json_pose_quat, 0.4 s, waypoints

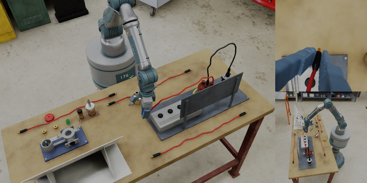R 572 -132 93, 2 -12 -99, -90 43 -7, 13. Base. Camera 1316 -593 1212, -59 34 -73, 55 83 -6
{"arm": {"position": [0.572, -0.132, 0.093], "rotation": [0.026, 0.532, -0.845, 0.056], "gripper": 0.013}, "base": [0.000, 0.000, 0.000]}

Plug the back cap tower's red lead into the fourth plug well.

{"arm": {"position": [0.574, -0.093, 0.123], "rotation": [-0.164, 0.406, -0.897, -0.054], "gripper": 0.000}}
